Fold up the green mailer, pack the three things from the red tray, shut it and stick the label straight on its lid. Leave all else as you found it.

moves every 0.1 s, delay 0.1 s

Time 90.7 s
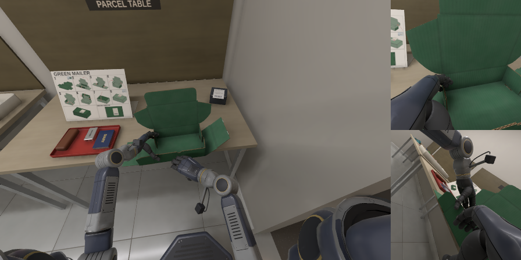C548 R490647322462585536426449544060t515509624i521585626m504584625r488585622l473587609e537629220 L455641351560577522522510403096t515523617i521383618m505382619r485383616l472386595e434634242 E494547

R554493506482512514500e492503512
R554493506482512514500 Lm484503500r519507500
R553493508482513515500
R552493509481513515500 Lr520506500
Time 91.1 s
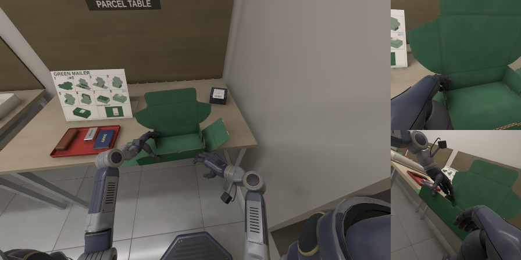C548 R513644324448583522449450570060t515509624i521585626m504584625r488585622l472587609e535631226 L455641351560577522522510403096t516522617i521383618m505383619r485384616l472386595e434634242 E494547

R552493510482512514500
R552494512482512514500 Lt499500500m484504500r521506500
R550494513482512514500
R546495513484511513500 Lt499501500
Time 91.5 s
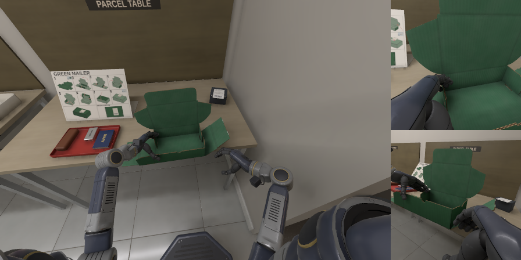C548 R535640329434574511474464590060t515509624i521585626m504584625r488585622l472587609e544635238 L455641351560577522522510403096t515522617i521383618m505383619r485384616l472386595e434634242 E494547

R535496513488509510500 Lm483504499r522506500
R518497515493505506500
R505499513497502502500 Lr522505499
R500500506
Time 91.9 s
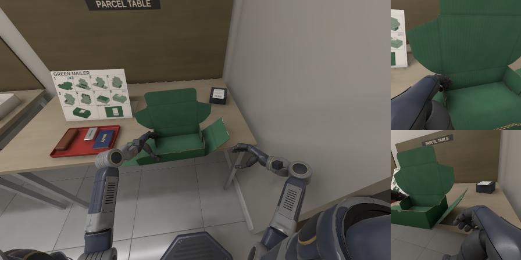C548 R547639335425566507488476596060t515509624i521585626m504584625r488585622l472587609e552636245 L455640351560577522522510403096t514523617i521383618m505383619r485384616l472386595e434634242 E494547

hold
Lm483505500
Lt501499500
Lm482505500r522505499
R499499502 Lt499501499i500499499m482503499r522503498l500498498
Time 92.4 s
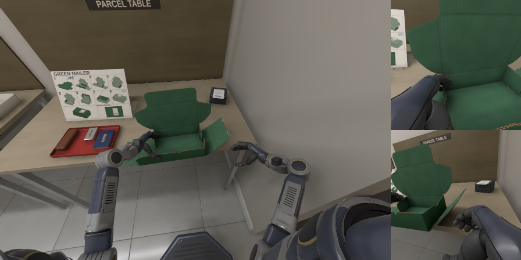C548 R547639336425566507489477597060t515509624i521585626m504584625r488585622l472587609e552636245 L455640351560577522522510403096t515523617i521383618m505383619r485384616l472386595e434634242 E494547

R496499514 Lt497501499r522502498
R493499525 L502502499t498501498l500499499
R490496527501499499500 L501501500t500501499m481503499r522502498
R486492523502497498500 L501501501
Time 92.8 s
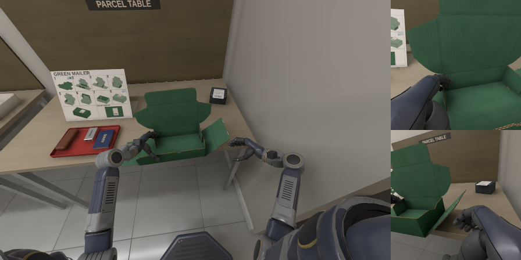C548 R544638345426567507487476596060t515509624i521585626m504584625r488585622l472587609e558636250 L455640351560577521522510403096t514524615i521382617m505382618r485382615l471385594e433634242 E494547

R480484514504494495500 Lt502501500
R474478505507491493500 Lt501500500m481504498r522502498
R471477501509489491500e512497511
R468479500511487490500
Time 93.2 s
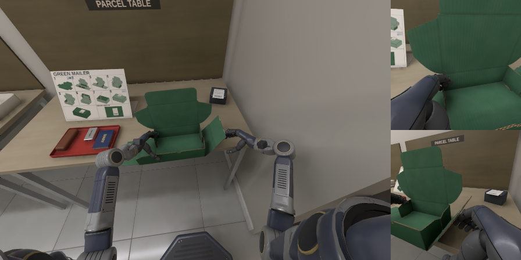C548 R534630349432573504472470591060t515509624i521584626m504584625r488585622l472587609e564634256 L455640351560577521522510403096t516525615i521382617m504381618r485381614l471385594e433634242 E494547

R465483502514484489500
R463488504516482488500 Lt501500500
R468494507517480490500
R473498509517478493500
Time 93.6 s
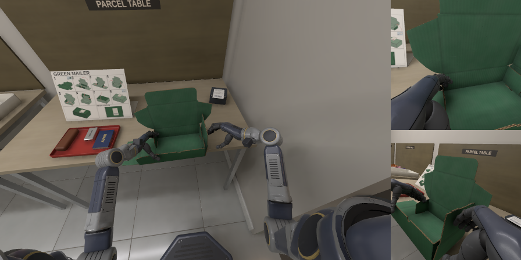C548 R519625351445583505443458571059t515509624i521583626m504584625r488585622l472587609e568632265 L455640351560577521522510403096t517525615i521382617m504381617r485381614l471385594e433634242 E494547

R479502512516477495500 L501501499t500500501
R483505514515476497500 Lm482505500
R485510516513474497500i500504500 Lt499499501
R486514518512473497500t500501500i500503500m500499500r500499500l500499500
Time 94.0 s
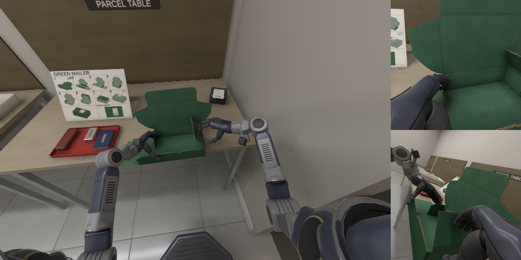C548 R511628357448585504420450534059t515509624i521582625m504584625r488585622l472587609e572625279 L455640351560577521522510403096t516525616i521382617m504381617r485381614l471385594e433634242 E494547

R487515516510474496500
R489515513508476493500t500503500i500499500m500497500r500497500l500497500 Lt499500500
R491514509506478490500t500509500i500495500m500498500
R493512505505481490500t501520497i499488499m500495499
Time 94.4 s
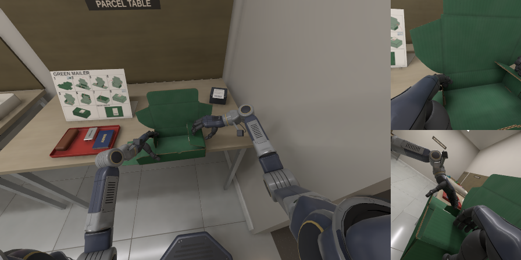C548 R507634363456590496410456495054t515513625i521582625m504582625r488583622l472584609e571613297 L455640351560577521522510403096t516525616i521382617m504381618r485380614l471385594e433634242 E494547

R497507502503489493500t502530494i499484498m500492499 Lm482505500
R499503500t499495500i500503500m500500501
Rt498488501i501507501 Lm483506500r523505500
R498501498500500500500t498485501i501509501 Lr523506500
